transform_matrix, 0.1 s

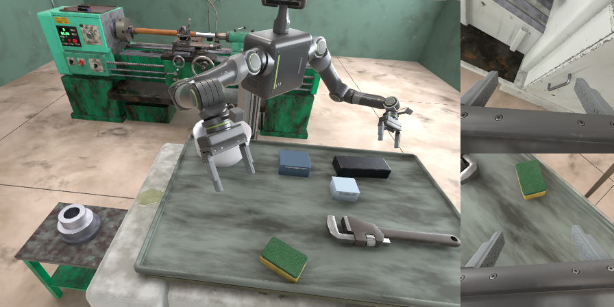R 544 -669 1384, 58 -3 -81, 5 -100 8, 97. L 584 311 1102, 48 -65 -59, -49 -76 43, 110. Camera 884 -981 1818, -60 51 -62, 63 78 4
right matrix: 0.811 0.051 0.582 0.544 0.087 -0.996 -0.034 -0.669 0.578 0.078 -0.812 1.384; gripper: 0.097
left matrix: 0.725 -0.491 0.483 0.584 -0.084 -0.759 -0.646 0.311 0.683 0.428 -0.592 1.102; gripper: 0.110

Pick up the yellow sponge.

right matrix: 0.833 0.036 0.552 0.585 0.058 -0.998 -0.022 -0.673 0.550 0.050 -0.834 1.378
left matrix: 0.724 -0.492 0.483 0.584 -0.083 -0.758 -0.647 0.312 0.684 0.428 -0.590 1.102
